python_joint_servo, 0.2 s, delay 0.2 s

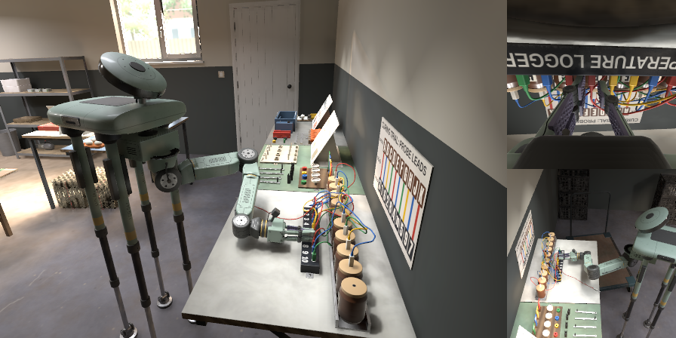R joints -56 94 112 124 4 -91 68, 832 78 882, 91 41 -8, -41 91 -2, 20. Torso joints 602. Base. Camera 1137 -781 1501, -49 79 -38, 86 51 -3
arm.servo_j([-0.976, 1.637, 1.949, 2.163, 0.064, -1.590, 1.195])
arm.gripper.move(0.020)
torso.move(0.602)
base.move(0.000, 0.000, 0.000)

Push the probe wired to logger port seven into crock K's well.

arm.servo_j([-0.983, 1.637, 1.909, 2.320, 0.002, -1.752, 1.233])
